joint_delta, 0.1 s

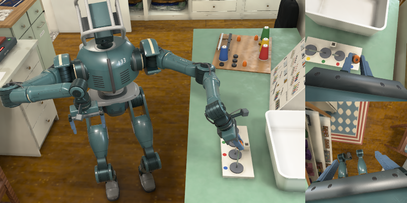R joints 110 41 -89 111 -70 98 -108, 392 -140 209, 0 0 -100, 0 -100 0, 110. L joints 94 39 -85 56 -123 96 83, 629 438 165, 17 48 -86, 94 -34 -1, 23. Torso joints 309. Base. Camera 1465 -52 1168, -76 14 -63, 23 97 -7

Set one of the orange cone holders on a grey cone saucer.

R500501500500500500500500 L494501500501499493503478 B500500500
